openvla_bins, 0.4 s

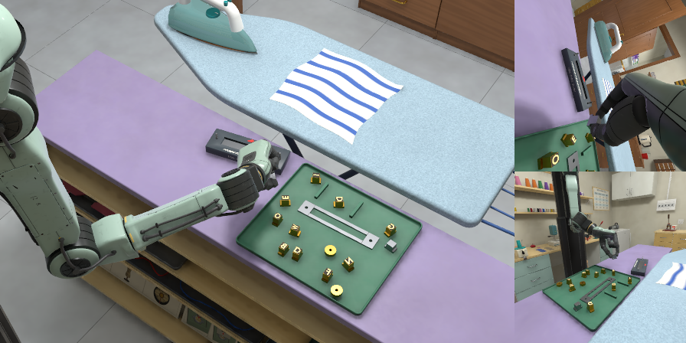R 32 12 1692, 48 33 81, -19 -87 46, 2, tips 19 42 148, 21 73 150, 8 54 76, -14 52 67. Camera 1408, -1 -65 -76

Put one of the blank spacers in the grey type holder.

126 94 156 128 155 171 0 128 128 128 128 128 128 128 128 128 128 128 128
